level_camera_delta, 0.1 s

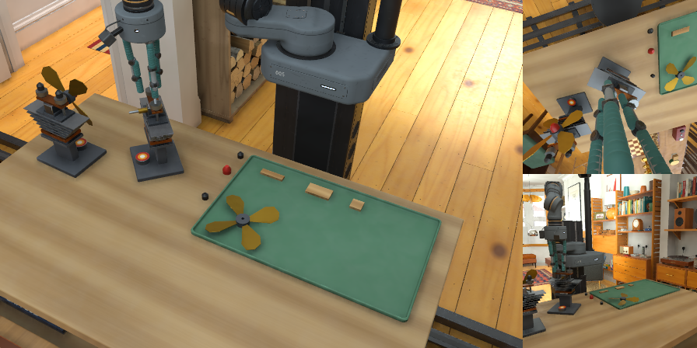R -238 696 1065, 2 100 0, 100 -2 -1, 35. Base. Camera 899, 2 67 74, 100 -3 0

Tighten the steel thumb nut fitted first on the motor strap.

R500500500499446500500 B500500500
